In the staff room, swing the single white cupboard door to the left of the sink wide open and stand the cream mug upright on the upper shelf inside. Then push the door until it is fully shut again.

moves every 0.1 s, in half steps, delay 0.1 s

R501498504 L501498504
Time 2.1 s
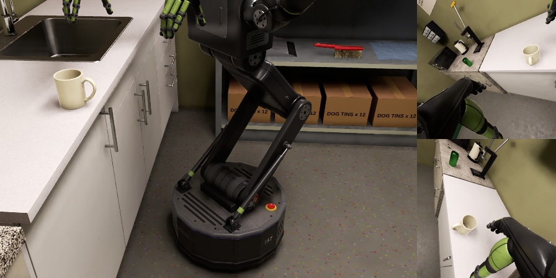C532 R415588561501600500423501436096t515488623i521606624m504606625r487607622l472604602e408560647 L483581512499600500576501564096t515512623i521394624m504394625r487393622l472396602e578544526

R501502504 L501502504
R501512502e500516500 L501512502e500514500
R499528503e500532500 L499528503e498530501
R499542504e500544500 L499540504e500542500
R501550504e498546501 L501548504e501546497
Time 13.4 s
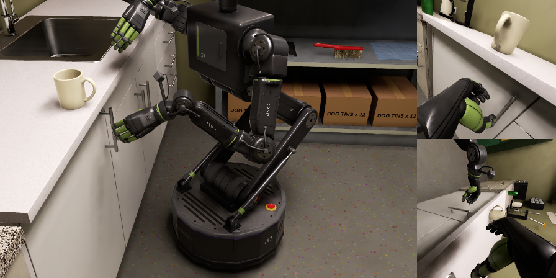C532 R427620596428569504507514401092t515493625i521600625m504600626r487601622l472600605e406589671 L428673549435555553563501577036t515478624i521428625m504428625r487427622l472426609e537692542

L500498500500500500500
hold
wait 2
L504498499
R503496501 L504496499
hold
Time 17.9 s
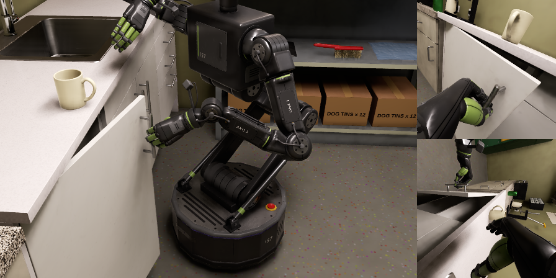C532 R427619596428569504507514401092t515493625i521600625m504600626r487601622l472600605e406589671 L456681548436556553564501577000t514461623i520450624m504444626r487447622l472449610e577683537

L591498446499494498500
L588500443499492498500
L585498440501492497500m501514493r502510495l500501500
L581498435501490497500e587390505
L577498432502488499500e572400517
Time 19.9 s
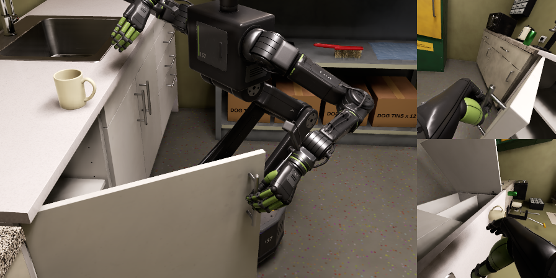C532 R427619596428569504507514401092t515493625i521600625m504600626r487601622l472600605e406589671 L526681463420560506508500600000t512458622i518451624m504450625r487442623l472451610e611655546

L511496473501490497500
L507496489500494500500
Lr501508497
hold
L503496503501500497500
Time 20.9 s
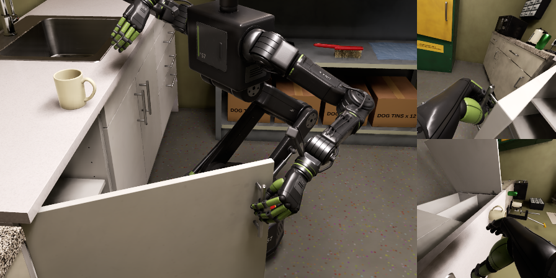C532 R427619596428569504507514401092t515493625i521600625m504600626r487601622l472600605e406589671 L528681457420560501501500600000t512457622i523453623m504449626r486440623l472451610e611655544

L506494500t500505500i499494500m500496499r500496499l499495500
L509492501t502514501i500488501m500487499r500493499l499481501
L514488503t502512502i500486501m500487499r501494499l500484500
L525480506t503511502i500489501m500487498r501495499l501490499
L534474505m500495500r501499499l501495499
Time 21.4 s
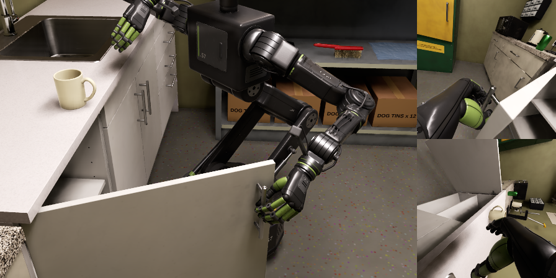C532 R428619596428569504507514401092t515493625i521600625m504600626r487601622l472600605e406589671 L531679456420560501501500600020t514470624i521437625m504433625r487432622l471434610e611655545

L543474508497498499500m500501500l501497500
R498500501 L550478514494496500500r500501500
L551488530488490502500r500501500
L551500547480486503500e502556593
L533508569474484505500e490570614
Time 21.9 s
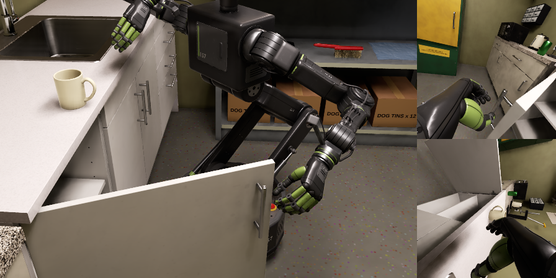C532 R428619596428569504507514401092t515493625i521600625m504600626r487601622l472600605e406589671 L544674461420559492495507600026t515474624i521433625m504432625r487432622l472430610e614662560

L508512582472482506500e481566624
L485512588470482506500e464562626
L467508584469484507500e445564618
L447504566471486508500e425568593
L435500543473486508500e407570567
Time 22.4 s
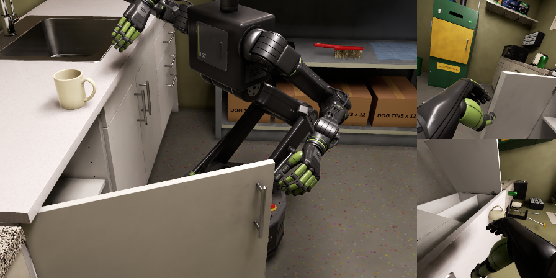C532 R428619596428569504507514401092t515493625i521600625m504600626r487601622l472600605e406589671 L543676481420548464479533592026t515474624i521433625m504432625r488432622l472430610e601680591

L426498520473486508500e392572541
L427496505475488507500e385568522
L444496486480488503500e398554505
L466498470484486502500e419536489
L488502455485484501500
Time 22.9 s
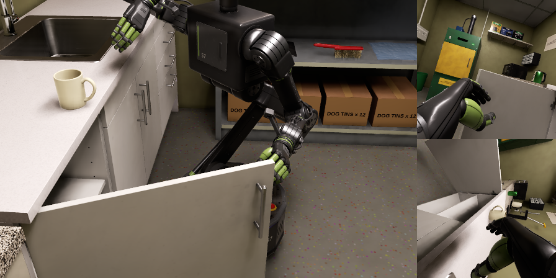C532 R427619596428569504507514401092t515493625i521600625m504600626r487601622l472600605e406589671 L526674483424534445466551579026t515474624i521433625m504432625r488432622l472430610e574696596

L507504444489484500500
L517504434489484498500
L517504430489482498500
L518502426490482497500
L516502422492482496500
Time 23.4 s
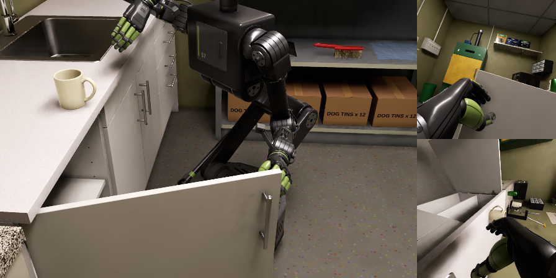C532 R428619596428569504507514401092t515493625i521600625m504600626r487601622l472600605e406589671 L528675466434527430455560566026t515474624i521433625m504432625r488432622l472430610e562701584

L517500417494484496500
L515500418497490497500
L512498421502496499500
L511498424506502500500
L508496429509506501500
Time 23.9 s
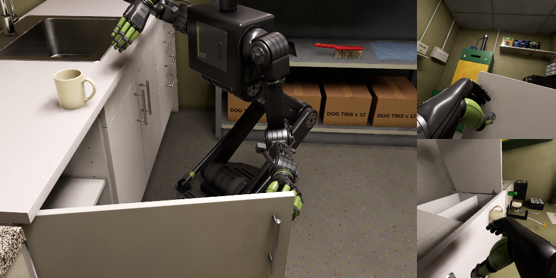C532 R427619596428569504507514401092t515493625i521600625m504600626r487601622l472600605e406589671 L532675444440527424451563561026t515474624i521433625m504432625r488432622l472430610e560700564

L507496436509510501500
L506494445511510500500
L503494456511510500500
L502494470507508502500
L500496483504506501500
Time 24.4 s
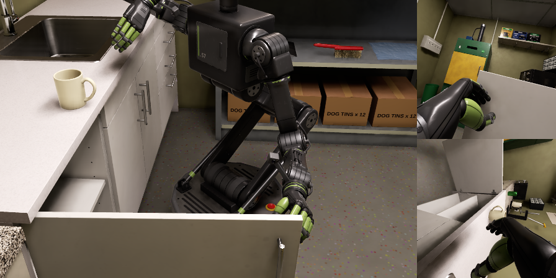C532 R427619596428569504507514401092t515493625i521600625m504600626r487601622l472600605e406589671 L534675428434533432456556570026t515474624i521433625m504432625r488432622l472430610e570692549

L500496500
L500494517502500499500t500505500i500494501m500495501r500495500l500495500
L492488537502502499500t500517500i500482501m500484501r500484500l500483500
L482480549503506497500t500528500i500472500m500474500r500475501l500474497
L465472557506514494500t500529499i500471499m500468499r500473501l500476494
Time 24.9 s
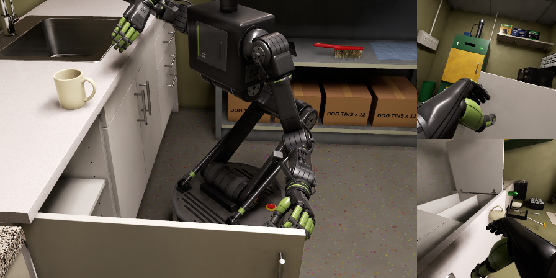C532 R427619596428569504507514401092t515493625i521600625m504600626r487601622l472600605e406589671 L533674432432535435459555573049t515485625i521421626m504421626r488421622l472418610e570694552

L450464561508520493500t500520499r500480499l500486494
L435456562512526491500t500512498r500488499l500492496
L427452558514530491500i500496499r500493499l500495497
L422450556514530491500m500499500
L420452556514530491500
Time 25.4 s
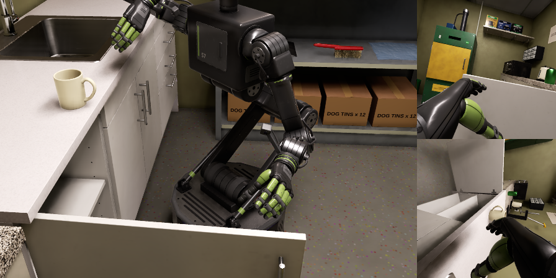C532 R427619596428569504507514401092t515493625i521600625m504600626r487601622l472600605e406589671 L517664448423546455479549585096t515512623i521395624m504394625r487394622l473398604e574692551

L420452556514530491500
L422452556514530491500
L422452554514528491500
L420452554512526491500
L418454555512524491500
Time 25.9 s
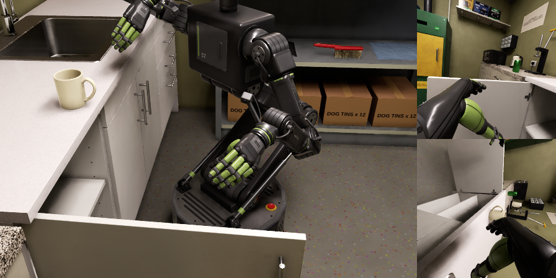C532 R427619596428569504507514401092t515493625i521600625m504600626r487601622l472600605e406589671 L496652464419556482506538592096t515512623i521394624m504394625r487393622l473399604e574684537

L417456553512520491500
L417456553510518492500
L417456553509518490500
L417456553509518490500
L415456554510518492500
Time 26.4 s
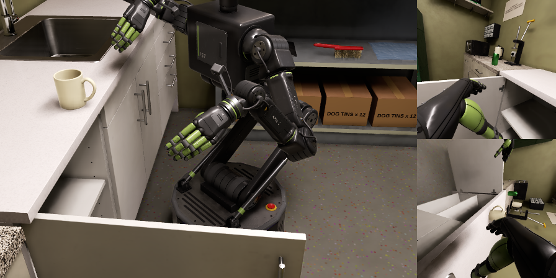C532 R427619596428569504507514401092t515493625i521600625m504600626r487601622l472600605e406589671 L473641479423564503526527593096t515512623i521394624m504394625r487393622l473399604e562673520

L415458554510516492500
L416458556510516492500
L417458558510516492500
L417460558507514491500
L417460558505512492500
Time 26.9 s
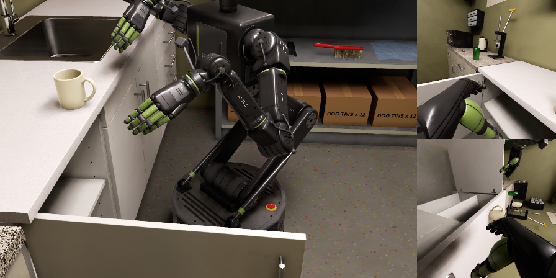C532 R427619596428569504507514401092t515493625i521600625m504600626r487601622l472600605e406589671 L451630495431569520541515590096t515512623i521394624m504394625r487393622l473399604e538661511

L417462560505512492500
L419464559505512492500
L417462560505512492500
L417462560505512492500
L419462559505510492500
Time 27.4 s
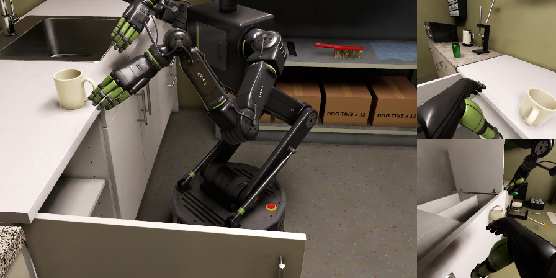C532 R427619596428569504507514401092t515493625i521600625m504600626r487601622l472600605e406589671 L428621511440574531552507585096t515512623i521394624m504394625r487393622l473399604e513648513

L428466554505510492500
L436470547504508492500
L455480533502506495500
L474486522502504499500
L489492510
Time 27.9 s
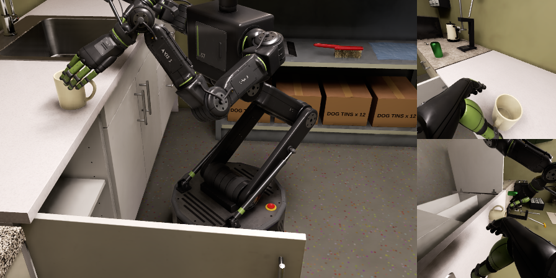C532 R427619596428569504507514401092t515493625i521600625m504600626r487601622l472600605e406589671 L411614523448577538559499581096t515512623i521394624m504394625r487393622l473399604e498637519

L499496503500500500500
hold
hold
L497504503
L489512506e502504499
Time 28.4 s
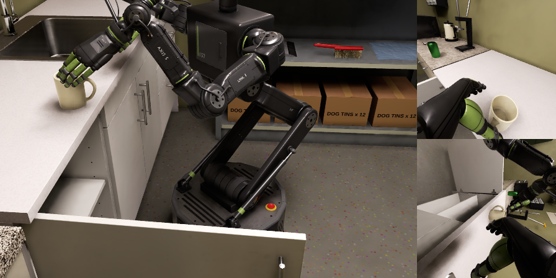C532 R427619596428569504507514401092t515493625i521600625m504600626r487601622l472600605e406589671 L410614524448576539559499581096t515512623i521394624m504394625r487393622l473399604e498637520

L479526512501500502500e505504496
L472538517
L468546522e498520507
L465546526e499512504
L468544522e498510505
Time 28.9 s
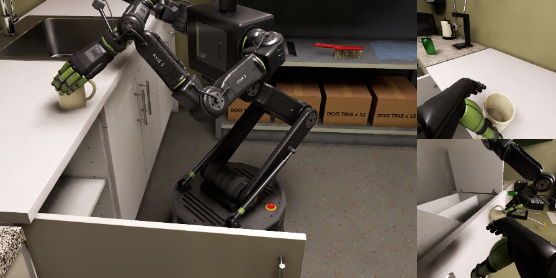C532 R427619596428569504507514401092t515493625i521600625m504600626r487601622l472600605e406589671 L403623528448576539559499581096t515512623i521394624m504394625r487393622l473399604e498640520

L475540520t500495501i500505501m500506500r500505500l499504502
L483528517
L489514510t500501500i500505501m500506501r500505500
L496506506t500498501i500496499m500501501r500505500
L501502502t500482503i500499500m500503501
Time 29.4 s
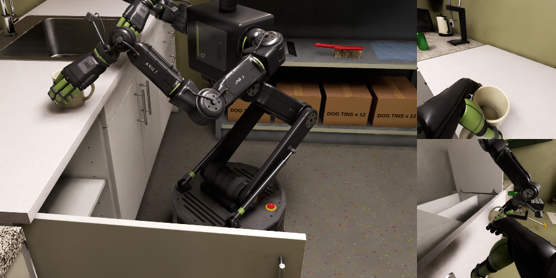C532 R427619596428569504507514401092t515493625i521600625m504600626r487601622l472600605e406589671 L397631532448576539559500581094t515510623i521403627m504400625r488399622l473405607e496643522

Lt501468503i500508502m500507500r500503500
Lt501462500i500516503m500510500
Lt501471499i500517503
L502496499t501471497i500519502m500506499r500503500l500499500
L503484501i499520502
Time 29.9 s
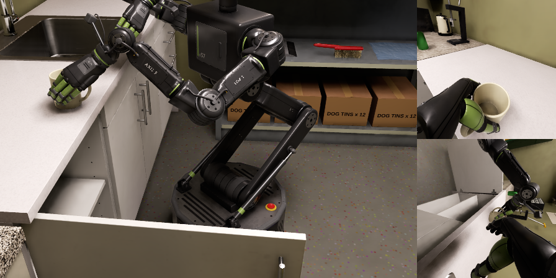C532 R427619596428569504507514401092t515493625i521600625m504600626r487601622l472600605e406589671 L397632532448576539559499581075t515495626i521402627m504408626r488403622l473405607e496643522

L503470501t502471497i499517502
L503458501t504471497i499513501
L504460501
L504474501
L504486499
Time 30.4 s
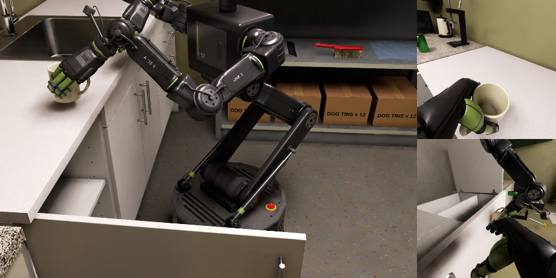C532 R427619596428569504507514401092t515493625i521600625m504600626r487601622l472600605e406589671 L397625532448576539559500581072t514493626i520407627m504407625r488406622l472404607e494638523

hold
hold
L513496500
L527498499498498501500
L550498497
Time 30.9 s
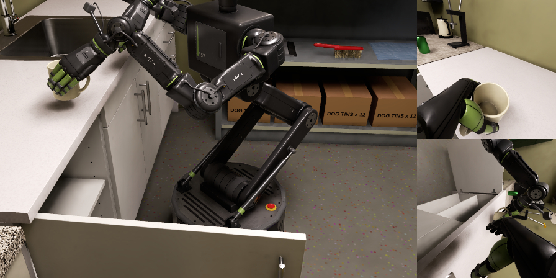C532 R427619596428569504507514401092t515493625i521600625m504600626r487601622l472600605e406589671 L398624532448576539559500581072t514493626i520406627m504407625r488406622l472404607e496639521

L569496496500498500500t505472497m500507500
L587496494500496500500
L600500494499496498500
L604506494499496498500
L596512495500496500500e564526472
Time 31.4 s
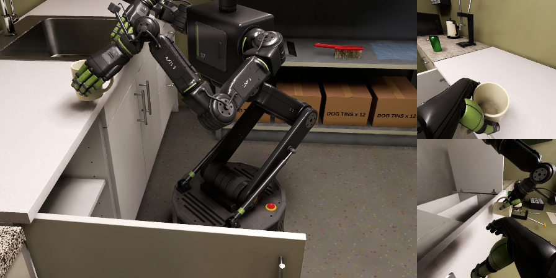C532 R427619596428569504507514401092t515493625i521600625m504600626r487601622l472600605e406589671 L419625531446576536556500583072t516493626i520406627m503408625r488406622l472404607e509646514

L578530497e565530479
L558550500499498498500
L534572500
L518588502
L508598504t502472497
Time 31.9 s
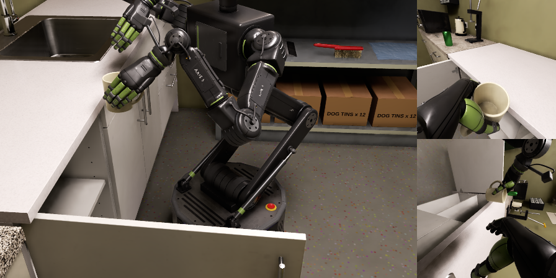C532 R427619596428569504507514401092t515493625i521600625m504600626r487601622l472600605e406589671 L435639530445576535554500584072t516493626i520406627m503408625r488406622l472404607e526658512

L501600504
L496602506
L489600506500498500500e539548524
L478596504e524540525
L467590503e508536529
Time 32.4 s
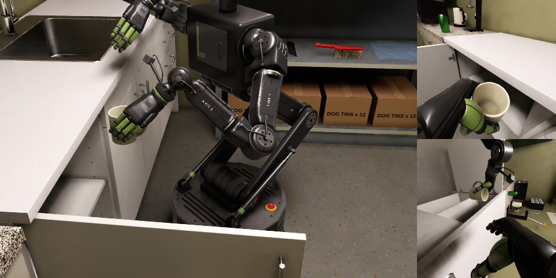C532 R427619596428569504507514401092t515493625i521600625m504600626r487601622l472600605e406589671 L433667531446576535554500584072t515493626i520406627m503408625r488406622l472404607e536672519

L455588504e492534531
L446586503e477530532
L439584503e470526534
L437580503e464522534
L436578506e458520536
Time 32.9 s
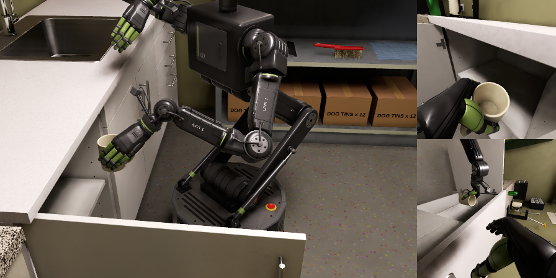C532 R427619596428569504507514401092t515493625i521600625m504600626r487601622l472600605e406589671 L419692532446577535554500584072t515493626i520406627m503408625r488406622l472404607e531680528

L433572509500498500500e450516537
L426562514e438508539
L418556519e428500543
L413550523e419492546
L411546526501498502500e414484550
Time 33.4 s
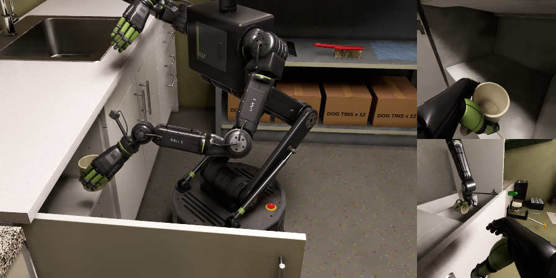C532 R427619596428569504507514401092t515493625i521600625m504600626r487601622l472600605e406589671 L400712536446577535554500584072t515493626i520406627m503408625r488406622l472404607e513682539

L414542527
L418540527e411460549
L433534522500500500500e419452540
L452526515i500512502m501506501e433452533
L473514508e457466522
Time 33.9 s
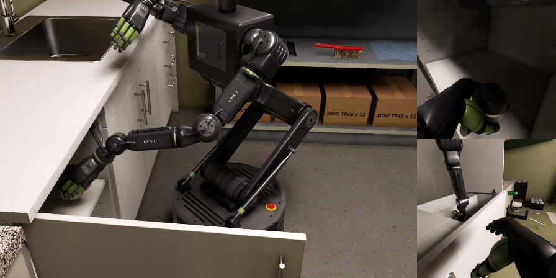C532 R427619596428569504507514401092t515493625i521600625m504600626r487601622l472600605e406589671 L379724542446577535554500584072t515493626i520406627m503408625r488406622l472404607e492672551

L488504502e477480513
Le489492504
hold
hold
hold
hold
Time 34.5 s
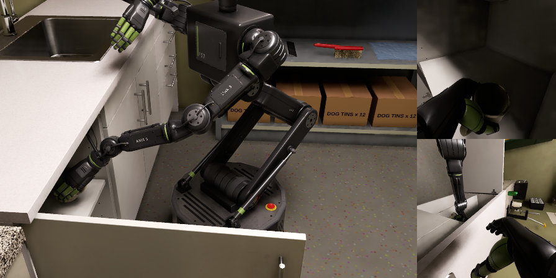C532 R427619596428569504507514401092t515493625i521600625m504600626r487601622l472600605e406589671 L376726542446577535554500584073t514494626i521405627m504408626r488406622l472404607e489670552

hold
L500494500
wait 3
L503498501t504472498m499506500
L503502501
L503506501e494494502
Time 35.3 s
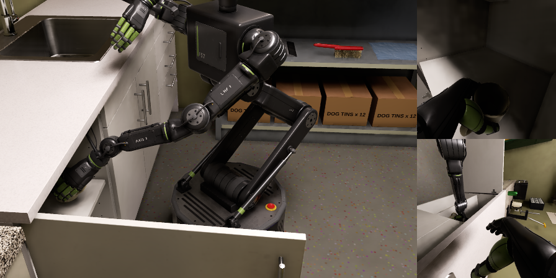C532 R427619596428569504507514401092t515493625i521600625m504600626r487601622l472600605e406589671 L376727543446577535554500584073t515494626i521405627m503408626r488406622l472404607e489669553

L502506499e492490501
L502506499e491490503
L503508501e491494505
L504512501e492494507
L504494499e502502499
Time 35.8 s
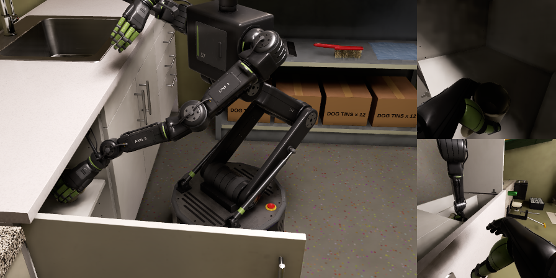C532 R427619596428569504507514401092t515493625i521600625m504600626r487601622l472600605e406589671 L376728543445576535554500584073t518494626i521405627m503409626r488406622l472404607e487667553

Le506506498
Lt500471497m501504500
hold
hold
hold
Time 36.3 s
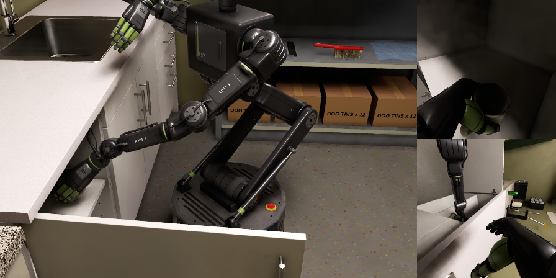C532 R427619596428569504507514401092t515493625i521600625m504600626r487601622l472600605e406589671 L376728543446577535554500584073t515494626i521405627m504408626r488406622l472404607e488668553

L505498496t501486500i500507501m500503500
Lt501500500i499500500m500501500
L508498497t500502500i500498500m500498500r500498500l500498499e505500490
L508496497t500503500i500496499m500495500r500495500l500496498e507500485
L511490494t499509499i501496499m500487500r500492500l500493497
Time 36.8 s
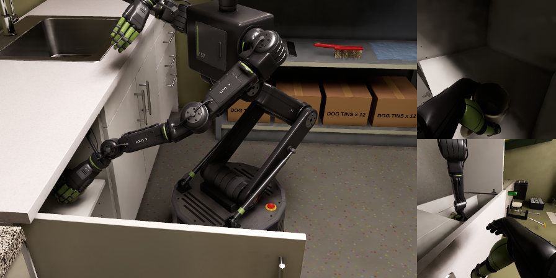C532 R427619596428569504507514401092t515493625i521600625m504600626r487601622l472600605e406589671 L377728542446577535554500584081t516499625i520401626m504406626r488403622l472402606e489668551

L517484488t499512498i501495498r500493500
L529472479t500511497i501492497m500493499r500494500l500497498
L542464470t500505499i500493498
L552456460i500495499
L560452453
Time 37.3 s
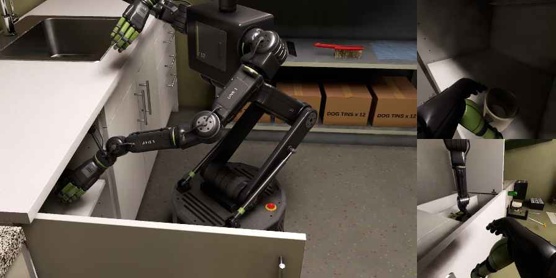C532 R427619596428569504507514401092t515493625i521600625m504600626r487601622l472600605e406589671 L385721535446577534554500584096t515511623i521396625m504395625r487394622l473400605e501672538

L562450443l499496498
L565450438
L565450434e567480438
L565452432e566474442
L565454432e564470447
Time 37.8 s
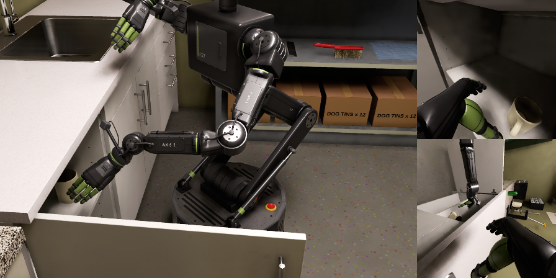C532 R427619596428569504507514401092t515493625i521600625m504600626r487601622l472600605e406589671 L403708518446577534553500585096t515511623i521395624m504395625r487394622l472396603e519669522

L565454432e565468451
L565452432498500501500e565466455
L565452432e562462460
L565452432
L565454432
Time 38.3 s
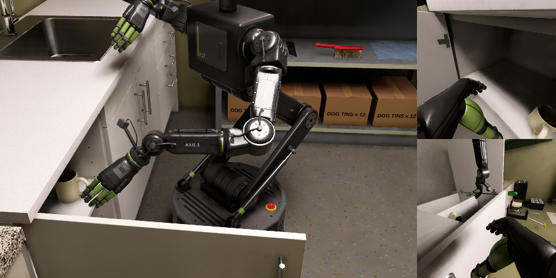C532 R427619596428569504507514401092t515493625i521600625m504600626r487601622l472600605e406589671 L420696499445577534553501585096t515511623i521395624m504395625r487394622l472396603e536659510

L565452432
L563448433
L562448435499496498500
L560444436499492496500
L556440437498492494500e538456486
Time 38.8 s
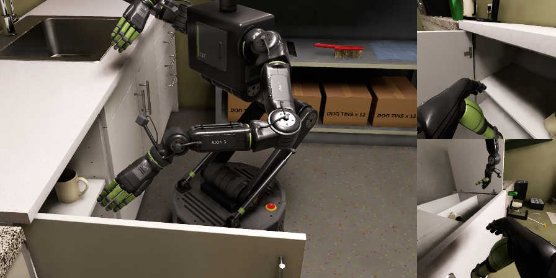C532 R427619596428569504507514401092t515493625i521600625m504600626r487601622l472600605e406589671 L437683481445577532550500586096t515511623i521395624m504395625r487394622l472396603e551649505

L557440439498490494500
L557440439498490494500
L558438437498490494500
L558438437500488494500
L557440439500488494500
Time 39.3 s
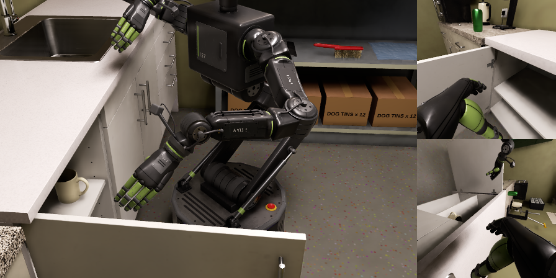C532 R427619596428569504507514401092t515493625i521600625m504600626r487601622l472600605e406589671 L453667463447581525541498591096t515511623i521395624m504395625r487394622l472396603e559639503

L555440440498490494500
L556438437496490495500
L556438437498488494500
L557440439498488494500
L558446437499490496500e501472497
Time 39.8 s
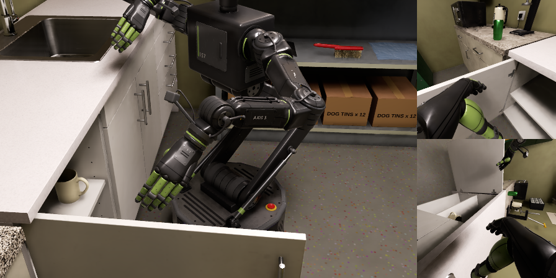C532 R427619596428569504507514401092t515493625i521600625m504600626r487601622l472600605e406589671 L468651445448584519531498595096t515511623i521395624m504395625r487394622l472396603e561633502

L562456435499488496500e499474496
L563470433501488496500e495476498
L565482432501488496500e490482497
L560490438501488496500
L553496447499490498500
